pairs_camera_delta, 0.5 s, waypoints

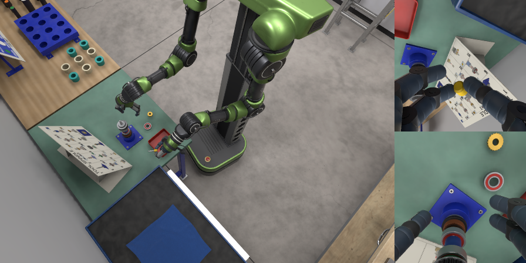R -379 -110 1396, -3 40 91, 100 8 0, 64, tips 0 -41 146, 12 40 147, -12 40 147. L -185 92 1183, -60 34 73, -32 72 -61, 12, tips 0 12 146, 12 -24 147, -12 -11 147. Base. Camera 2257, 3 -40 -92

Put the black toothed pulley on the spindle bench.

R: position x=-28 y=+62 z=-66 rotation rx=+0.2 ry=-2.2 rz=-4.8 grip=+1 thumb thumb_x=+0 thumb_y=+0 thumb_z=+0 index index_x=+0 index_y=+0 index_z=+0 middle middle_x=+0 middle_y=+0 middle_z=+0 | L: position x=+1 y=+1 z=+0 grip=-12 thumb thumb_x=+0 thumb_y=-8 thumb_z=-3 index index_x=+0 index_y=-1 index_z=+0 middle middle_x=+0 middle_y=+12 middle_z=-4 | base forward=+0 left=+0 turn_left=+0.0
